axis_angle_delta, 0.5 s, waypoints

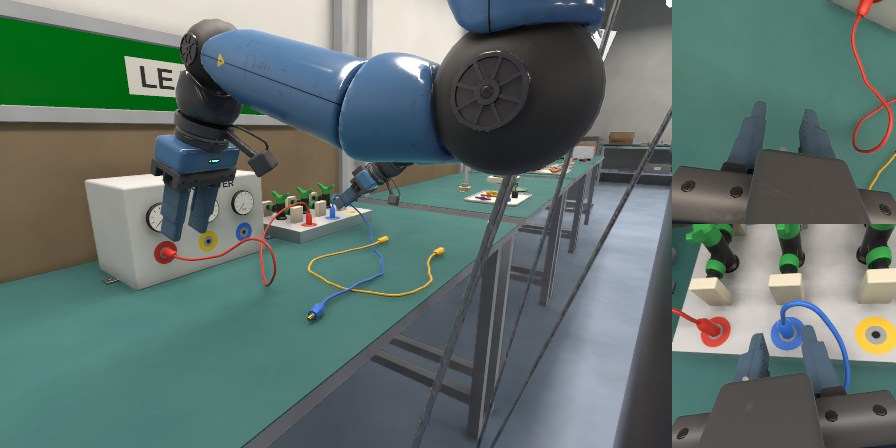R 595 -320 885, 74 20 -64, 22 -97 -5, 34. L 434 234 955, 38 7 -92, 20 -98 0, 34. Base. Camera -31 474 1078, 61 -75 -25, -77 -63 -1

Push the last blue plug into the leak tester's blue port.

right position: -6.4 -0.7 3.8; rotation: 0.48 0.41 -0.77 31.2
left position: -3.5 -6.2 -1.1; rotation: -0.07 0.16 0.98 32.9
base: 0.0 0.0 0.0
